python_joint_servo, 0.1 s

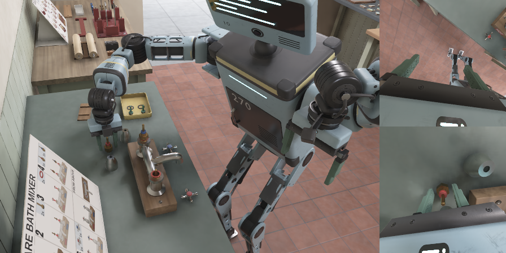R joints 109 49 -94 92 -94 81 -32, 541 -294 28, 0 1 -100, -97 25 0, 45. L joints 25 122 28 118 132 -95 39, 339 351 342, 0 0 -100, 0 -100 0, 110. Torso joints 419. Base. Camera 900 587 850, -51 -60 -62, -79 62 5
right.servo_j([1.909, 0.850, -1.645, 1.599, -1.637, 1.416, -0.560])
right.gripper.move(0.045)
left.servo_j([0.435, 2.138, 0.497, 2.066, 2.295, -1.664, 0.680])
left.gripper.move(0.110)
torso.move(0.419)
base.move(0.000, 0.000, 0.000)

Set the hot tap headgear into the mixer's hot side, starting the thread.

right.servo_j([1.903, 0.849, -1.646, 1.597, -1.642, 1.410, -0.560])
